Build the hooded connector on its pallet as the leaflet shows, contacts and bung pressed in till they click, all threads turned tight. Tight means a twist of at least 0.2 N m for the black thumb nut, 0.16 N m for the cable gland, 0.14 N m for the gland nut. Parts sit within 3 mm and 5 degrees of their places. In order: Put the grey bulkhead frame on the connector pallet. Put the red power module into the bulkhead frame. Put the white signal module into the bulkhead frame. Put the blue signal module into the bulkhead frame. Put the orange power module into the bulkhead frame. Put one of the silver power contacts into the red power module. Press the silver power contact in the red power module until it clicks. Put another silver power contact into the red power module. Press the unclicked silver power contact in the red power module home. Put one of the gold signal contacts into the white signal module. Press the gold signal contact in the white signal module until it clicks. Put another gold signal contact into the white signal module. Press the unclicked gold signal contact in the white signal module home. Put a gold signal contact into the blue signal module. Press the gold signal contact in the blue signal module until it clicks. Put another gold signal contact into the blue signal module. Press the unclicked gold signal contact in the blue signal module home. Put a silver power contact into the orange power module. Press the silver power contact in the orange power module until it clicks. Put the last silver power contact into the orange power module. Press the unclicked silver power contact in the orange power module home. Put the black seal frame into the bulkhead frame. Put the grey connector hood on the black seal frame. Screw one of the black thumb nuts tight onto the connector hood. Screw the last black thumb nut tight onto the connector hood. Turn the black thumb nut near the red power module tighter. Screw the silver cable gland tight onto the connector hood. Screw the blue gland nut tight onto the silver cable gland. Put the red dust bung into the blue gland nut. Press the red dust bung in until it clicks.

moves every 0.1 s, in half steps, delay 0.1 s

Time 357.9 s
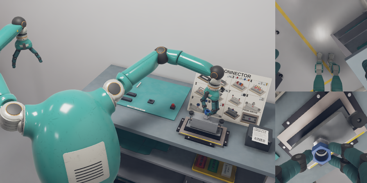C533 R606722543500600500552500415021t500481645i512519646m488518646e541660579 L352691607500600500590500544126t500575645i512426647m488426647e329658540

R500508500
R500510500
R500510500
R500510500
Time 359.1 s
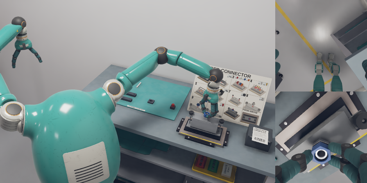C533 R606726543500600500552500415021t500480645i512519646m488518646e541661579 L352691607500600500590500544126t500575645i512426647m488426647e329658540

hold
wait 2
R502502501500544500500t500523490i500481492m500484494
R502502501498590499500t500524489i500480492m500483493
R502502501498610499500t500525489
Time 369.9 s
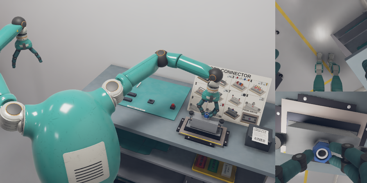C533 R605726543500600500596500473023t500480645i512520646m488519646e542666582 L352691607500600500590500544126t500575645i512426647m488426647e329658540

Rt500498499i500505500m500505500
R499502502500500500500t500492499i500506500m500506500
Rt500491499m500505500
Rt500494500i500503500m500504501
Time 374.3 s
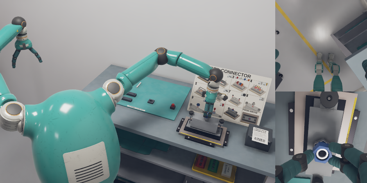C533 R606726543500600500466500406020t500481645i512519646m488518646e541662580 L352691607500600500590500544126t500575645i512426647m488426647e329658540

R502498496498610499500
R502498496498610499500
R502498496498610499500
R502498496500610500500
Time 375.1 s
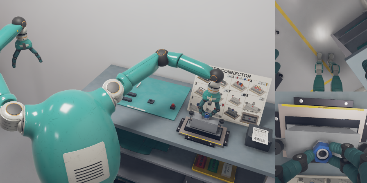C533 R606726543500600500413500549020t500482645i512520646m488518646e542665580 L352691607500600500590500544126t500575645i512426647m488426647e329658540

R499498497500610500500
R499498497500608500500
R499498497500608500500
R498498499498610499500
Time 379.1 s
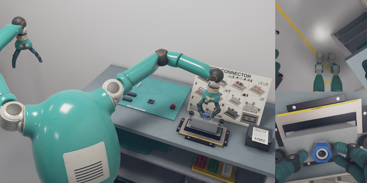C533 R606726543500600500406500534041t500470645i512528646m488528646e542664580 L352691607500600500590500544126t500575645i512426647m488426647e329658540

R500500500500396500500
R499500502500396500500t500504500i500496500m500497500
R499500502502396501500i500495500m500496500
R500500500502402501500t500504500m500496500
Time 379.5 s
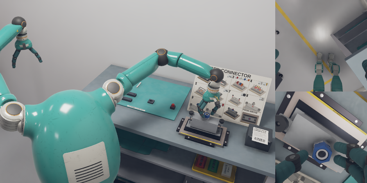C533 R606726543500600500405500468038t500472645i512527646m488527646e542663580 L352691607500600500590500544126t500575645i512426647m488426647e329658540

R500500500500438500500t500504500i500495500m500496500
R500500500501478498500t500504500i500495500m500496500
Rt500504500i500495500m500496500
R500500500500500500500t500504500i500495500m500496500
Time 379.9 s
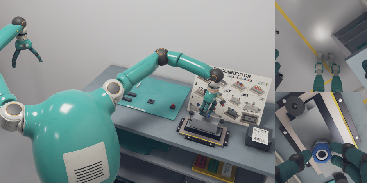C533 R606726543500600500424500435027t500477645i512520647m488521646e542663580 L352691607500600500590500544126t500575645i512426647m488426647e329658540

Rt500499500i500495500m500496500
Rt500501500i500499500m500501500
Rt500510497i500493497m500494498
Rt500521492i500486494m500486495
Rt500526488i500480492m500481493
Ri500480492
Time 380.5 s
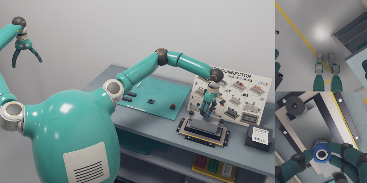C533 R606726543500600500424500435021t500480645i512519646m488518646e542663580 L352691607500600500590500544126t500575645i512426647m488426647e329658540

Rt500525489i500478492m500481493
hold
R501498498500502500500m500482493
R501498498500510500500
R501500498500544500500
R501500498500580500500
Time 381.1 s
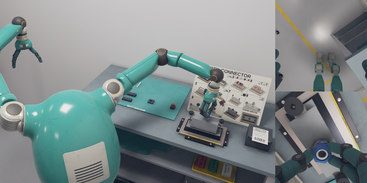C533 R606726543500600500419500441021t500481645i512518647m488518646e542663580 L352691607500600500590500544126t500575645i512426647m488426647e329658540

R501500498498598499500
R501500498498600499500
R501500498498600499500
R499500497500600500500
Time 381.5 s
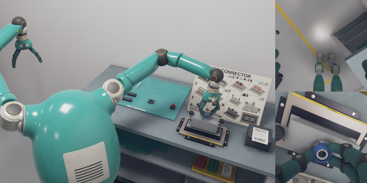C533 R606726543500600500400500507021t500481645i512518647m488518646e542664580 L352691607500600500590500544126t500575645i512426647m488426647e329658540

R499500497500600500500
R499500497498602499500
R499500497498600499500
R499500497498600499500
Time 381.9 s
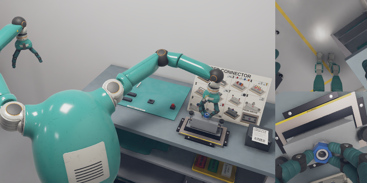C533 R606726543500600500432500573021t500481645i512518647m488518646e542665580 L352691607500600500590500544126t500575645i512426647m488426647e329658540

R499500497500600500500
R499500497500598500500
R498500499498578499500
R498498499498554499500
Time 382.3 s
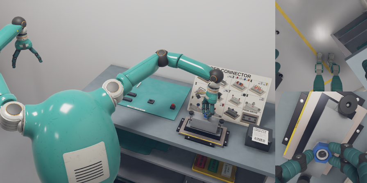C533 R606726542500600500496500600021t500481645i512519647m488518646e542665580 L352691607500600500590500544126t500575645i512426647m488426647e329658540

R499498497500544500500
R501500498500542500500
R500500500498542499500
R500498500498542499500
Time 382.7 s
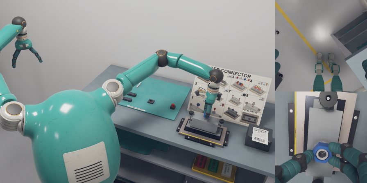C533 R606726542500600500533500594021t500481645i512519647m488518646e542666581 L352691607500600500590500544126t500575645i512426647m488426647e329658540

R500500500499542502500
R500500500499542502500
R498498499500542500500
R498498499498542499500
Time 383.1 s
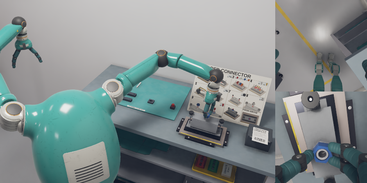C533 R605726543500600500560500580021t500481645i512518647m488518646e542666581 L352691607500600500590500544126t500575645i512426647m488426647e329658540

R500498500498532499500
R500498500500520500500
R500500500500516500500
R500500500500516500500
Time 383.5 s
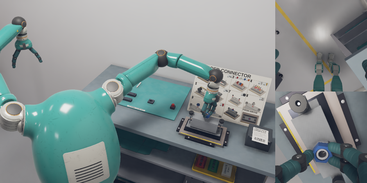C533 R605726543500600500573500569021t500481645i512518647m488518646e542666581 L352691607500600500590500544126t500575645i512426647m488426647e329658540

R500500500500496500500
hold
hold
Ri500478490
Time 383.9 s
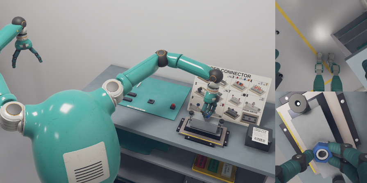C533 R605726543500600501572499569020t500481645i512518647m488517646e542666581 L352691607500600500590500544126t500575645i512426647m488426647e329658540

hold
Rt500515494i500486495m500490497
Rt500503499i500498499m500498499
Rt500499500i500501500m500501500
Rt500498500i500502500m500502500
Rt500497500i500503500m500503500
Rt500494500i500507500m500506500
Rt500489500i500511500m500513500
Rt500492500i500509500m500510501
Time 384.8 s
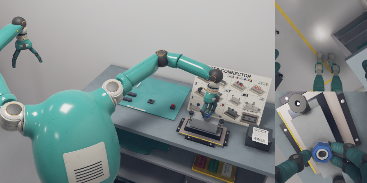C533 R605726543500600500572500569032t500475645i512525647m488523646e542666581 L352691607500600500590500544126t500575645i512426647m488426647e329658540

Ri500505500
Rm500501500
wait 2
R498482504t500505500i500494500m500495500
R492466509
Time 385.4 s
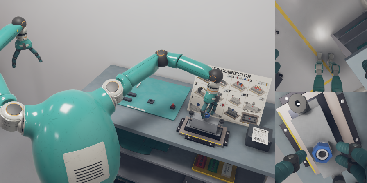C533 R605726543500600500572500569046t500468645i512531647m488530646e542666581 L352691607500600500590500544126t500575645i512426647m488426647e329658540

R475462533t500505500i500494500m500495500
R458470558i500498500m500499500
R441482581500502500500t500509498i500493498m500493499
R431494595t500503499i500497499m500498499
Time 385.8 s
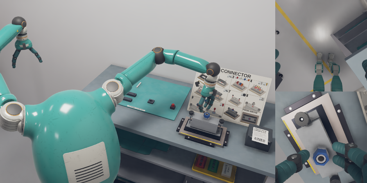C533 R599719552500600500572499569035t500474645i512525647m488526646e532662590 L352691607500600500590500544126t500575645i512426647m488426647e329658540

R428498597t500507498i500493498m500494499
R428498597499502502500t500497501i500502501m500501501
R430498598
R430500596500502500500
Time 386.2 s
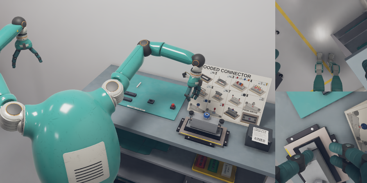C533 R583719573500600500573500568027t500478644i512521646m488522646e512660603 L352691607500600500590500544126t500575645i512426647m488426647e329658540

R431506595500502500500
R435518590m500501500
R456550562
R479578528
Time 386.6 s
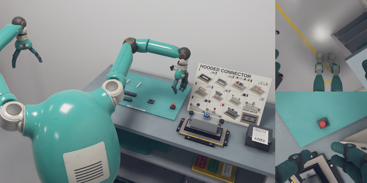C533 R569722593501600500574500567031t500476645i512523647m488523647e496663610 L352691607500600500590500544126t500575645i512426647m488426647e329658540

R493580510
R499566502
R500548500
R500532500e507500499
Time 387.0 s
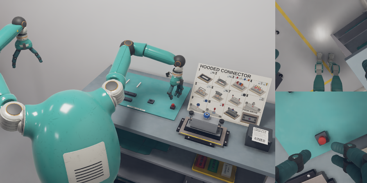C533 R568736594500600500574500567031t500475645i512523647m488524647e496667611 L352691607500600500590500544126t500575645i512426647m488426647e329658540

R500516500e505498498
hold
hold
hold
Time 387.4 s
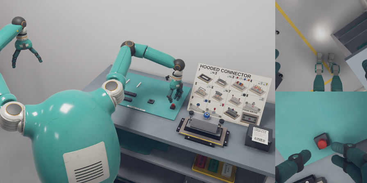C533 R568741594500600500574500567031t500475645i512523647m488524647e497667611 L352691607500600500590500544126t500575645i512426647m488426647e329658540

R499512502
R499524502
R499534502
R501536503
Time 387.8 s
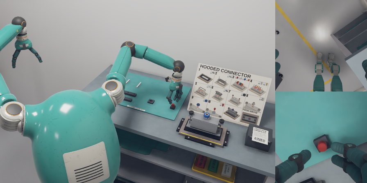C533 R568745595500600500574500567031t500475645i512523647m488524647e498669612 L352691607500600500590500544126t500575645i512426647m488426647e329658540

R500530500
R500518500
R500510500
hold
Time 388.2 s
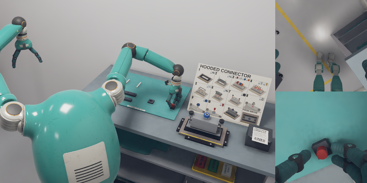C533 R568750595500600500574500567031t500475645i512523647m488524647e499670612 L352691607500600500590500544126t500575645i512426647m488426647e329658540

hold
Rt500504500i500496500m500496500
Ri500495500m500495500
Rt500504500i500495500m500495500
Rt500504500i500495500m500495500
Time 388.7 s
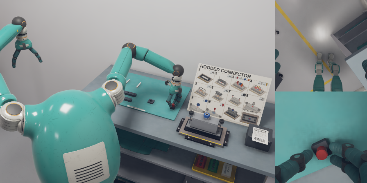C533 R568750595500600500574500567025t500479645i512520647m488520647e499671612 L352691607500600500590500544126t500575645i512426647m488426647e329658540

Rt500504500i500495500m500495500
Rt500504500i500495500m500495500
Rt500504500i500495500m500495500
Rt500504500i500495500m500495500
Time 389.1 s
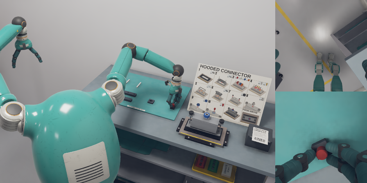C533 R568750595500600500574500567015t500483645i512515647m488515647e499671612 L352691607500600500590500544126t500575645i512426647m488426647e329658540

Rt500504500i500495500m500495500
Rt500499500i500499500m500497500
Rt500508497i500493497m500494497
Rt500516492i500487494m500488494
Rt500523489i500483492m500484492
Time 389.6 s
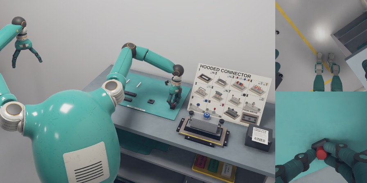C533 R568750595500600500574500567010t500484646i512512647m488511647e499671612 L352691607500600500590500544126t500575645i512426647m488426647e329658540

hold
Rt500520490
Rm500485493
hold
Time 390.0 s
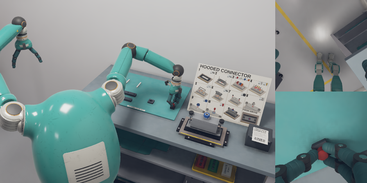C533 R568750595500600500574500567005t500488644i512510646m488510646e499671612 L352691607500600500590500544126t500575645i512426647m488426647e329658540

R500498500
R500494500
R500488500
R500480500
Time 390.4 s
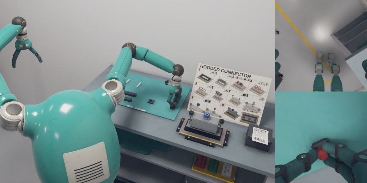C533 R568748595500600500574500567006t500488644i512510646m488511646e498670612 L352691607500600500590500544126t500575645i512426647m488426647e329658540

R499474502
R500474500
R500474500
R500484500
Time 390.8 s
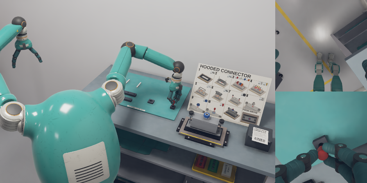C533 R568744595500600500574500567006t500488644i512510646m488511646e497669612 L352691607500600500590500544126t500575645i512426647m488426647e329658540

hold
R500500500
hold
R501498498
R505484493
R510466487
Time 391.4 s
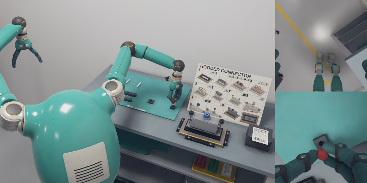C533 R568742595500600500574500567006t500488644i512510646m488511646e497668611 L352691607500600500590500544126t500575645i512426647m488426647e329658540

R517446477
R523430466
R532418457
R537414449
